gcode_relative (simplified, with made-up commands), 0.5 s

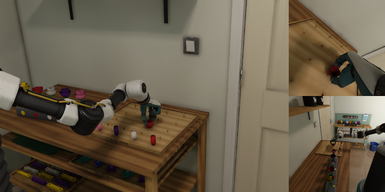R 443 -694 47, -1 -1 -100, 80 -60 0, 34, tips 15 20 124, 24 69 126, 6 69 126, -10 40 66, -21 39 60. Base. Camera -880 -610 693, 93 -5 -37, -7 -100 -5

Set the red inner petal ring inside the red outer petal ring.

G91 G1 X0.4 Y1.0 Z16.5 A0.0 B0.0 C0.0 S18.9
M100 (thumb) -0.1 3.6 -0.8
M100 (index) 0.3 1.9 -0.5
M100 (middle) 0.0 0.1 -0.6
M100 (ring) 0.1 0.2 -3.9
M100 (little) -0.3 0.1 -2.5
